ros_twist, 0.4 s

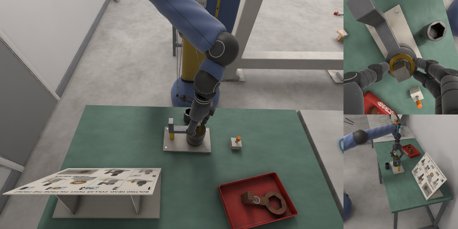R 953 -70 991, 0 -1 -100, -88 47 -1, 52, tips 0 -36 175, 15 38 178, -15 39 178. Base. Camera 1331 -136 1634, -56 -6 -83, -7 100 -2

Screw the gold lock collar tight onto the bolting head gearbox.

twist: {linear: {x: -0.001, y: -0.002, z: -0.001}, angular: {x: -0.01, y: 0.00, z: 0.17}}
gripper: {position: 0.062}
thumb: {thumb_x: 0.000, thumb_y: 0.008, thumb_z: -0.003}
index: {index_x: 0.000, index_y: -0.001, index_z: -0.002}
middle: {middle_x: 0.000, middle_y: -0.001, middle_z: -0.002}
cmd_vel: {linear: {x: 0.000, y: 0.000}, angular: {z: 0.000}}
